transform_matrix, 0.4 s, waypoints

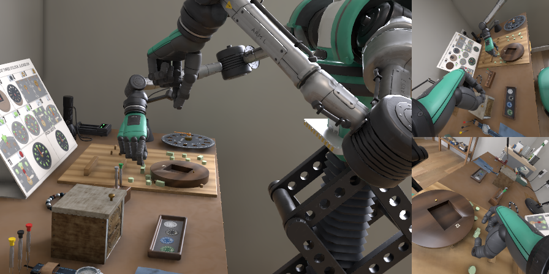R 489 -123 816, -17 1 -99, 3 100 1, 24, tips 16 20 107, 16 74 108, 7 44 74, -10 40 66, -22 40 59. L 402 234 1062, 0 0 -100, -57 82 0, 0, tips 14 -41 123, 18 -52 126, 6 -44 68, -10 -42 60, -21 -40 54. Base. Camera 386 1011 1206, -5 -97 -26, -99 3 10
right matrix: -0.985 0.027 -0.171 0.489 0.026 1.000 0.010 -0.123 0.171 0.005 -0.985 0.816; gripper: 0.024; thumb: 0.016 0.020 0.107; index: 0.016 0.074 0.108; middle: 0.007 0.044 0.074; ring: -0.010 0.040 0.066; little: -0.022 0.040 0.059
left matrix: -0.822 -0.569 -0.004 0.402 -0.569 0.822 -0.001 0.234 0.004 0.002 -1.000 1.062; gripper: 0.000; thumb: 0.014 -0.041 0.123; index: 0.018 -0.052 0.126; middle: 0.006 -0.044 0.068; ring: -0.010 -0.042 0.060; little: -0.021 -0.040 0.054
base: 0.000 0.000 0.000

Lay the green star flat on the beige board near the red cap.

right matrix: -0.986 0.020 -0.168 0.489 0.019 1.000 0.009 -0.125 0.169 0.005 -0.986 0.805; gripper: 0.023; thumb: 0.017 0.020 0.107; index: 0.017 0.074 0.107
left matrix: -0.822 -0.569 -0.004 0.402 -0.569 0.822 -0.001 0.234 0.004 0.001 -1.000 1.062; thumb: 0.015 -0.043 0.122; index: 0.019 -0.049 0.125
